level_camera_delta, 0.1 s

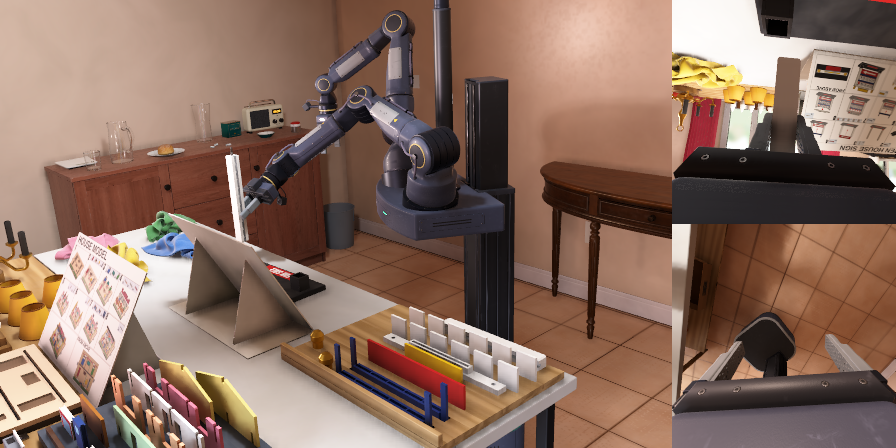R -49 440 2386, 0 100 0, 40 0 92, 110. L -328 547 1960, -63 51 -58, 68 0 -74, 30. Base. Camera 737, -2 29 96, 100 7 0

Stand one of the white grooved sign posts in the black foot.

R500500500500500500500 L491523517499502502470 B500500500
